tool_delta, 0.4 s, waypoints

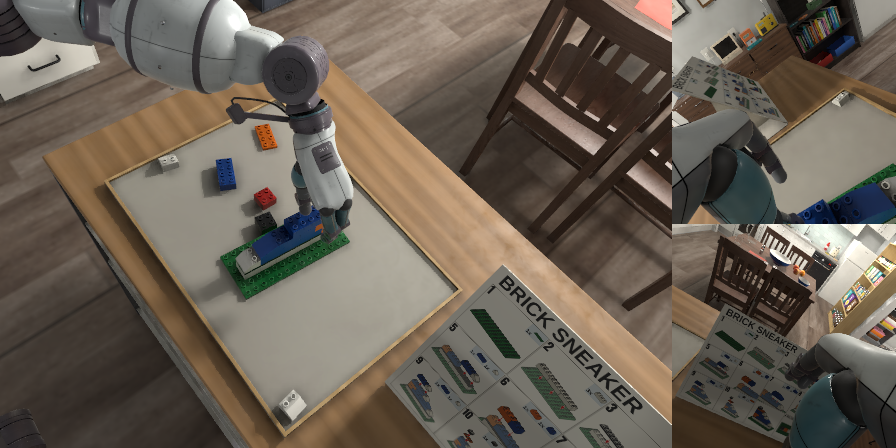R 213 484 -15, 0 100 0, 82 0 57, 119, tips 21 -14 152, 30 130 154, 6 130 155. L 57 720 433, 2 100 -2, -56 3 83, 26, tips 23 -25 155, 23 -88 154, 9 -54 92. Base. Camera 848, 10 85 51, 99 -12 0

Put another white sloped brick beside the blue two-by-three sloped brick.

R500499499500500500500t500500500 L492507488501500499499t498499499i500499500m500500500 B500500500
